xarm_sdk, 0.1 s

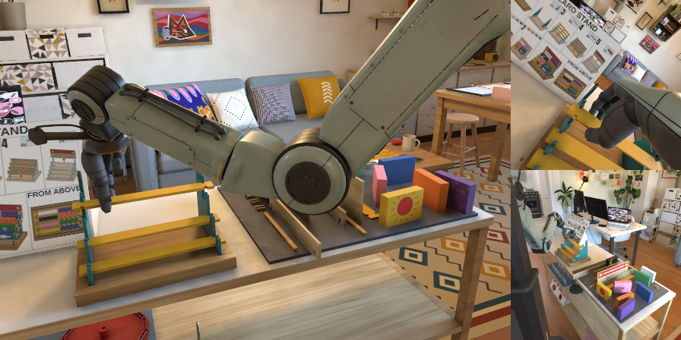R 738 -149 150, 4 -4 -100, 56 -83 6, 26, tips 20 30 149, 30 75 150, 8 75 150, -14 51 68. Base. Camera 277 491 469, 21 -91 -35, -98 -22 -4
arm.set_servo_cartesian([737.5, -148.7, 150.0, 176.8, -0.8, 34.1])
arm.set_gripper_position(189)
arm.move_thumb(19.6, 30.4, 148.6)
arm.move_index(30.5, 75.3, 150.0)
arm.move_middle(7.8, 75.0, 150.0)
arm.move_ring(-13.5, 50.7, 67.8)
base.move(0.0, 0.0, 0.0)

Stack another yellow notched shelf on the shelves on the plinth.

arm.set_servo_cartesian([739.4, -147.8, 147.9, 176.7, -0.8, 34.1])
arm.set_gripper_position(83)
arm.move_thumb(20.6, 46.1, 144.8)
arm.move_index(29.5, 67.7, 147.9)
arm.move_middle(7.4, 66.5, 146.7)
arm.move_ring(-13.5, 50.4, 68.5)
